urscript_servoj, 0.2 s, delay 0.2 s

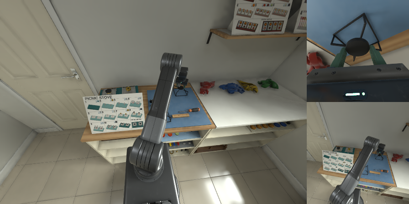R joints 24 66 50 -3 44 6, 719 -380 112, 30 -17 -94, 49 87 0, 58. Torso joints 536. Base. Head -6 46. Camera -87 -11 759, 69 -7 -72, -11 -99 0
servoj([0.4271, 1.1465, 0.8642, -0.0463, 0.7757, 0.1107])
rq_move(120)
set_torso([0.536])
set_base([0.000, 0.000, 0.0000])
set_head([-0.1079, 0.8017])

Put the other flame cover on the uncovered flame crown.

servoj([0.2858, 1.0675, 1.0262, -0.0734, 0.6986, 0.1922])
rq_move(143)
set_base([0.000, 0.000, 0.0002])
